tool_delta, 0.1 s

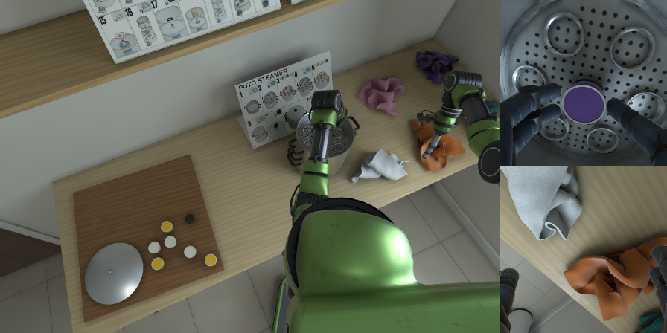R 614 951 564, 1 100 7, 21 -7 97, 126, tips 0 -75 146, 12 74 147, -12 74 147. L 241 954 586, -10 99 -5, 86 11 49, 44, tips 0 31 145, 12 -30 146, -12 -30 146. Base. Camera 1131, -4 90 43, 100 5 0

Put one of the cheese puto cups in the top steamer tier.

R500500500 L499475457500500499501t500500500i500501500m500499500 B500500500
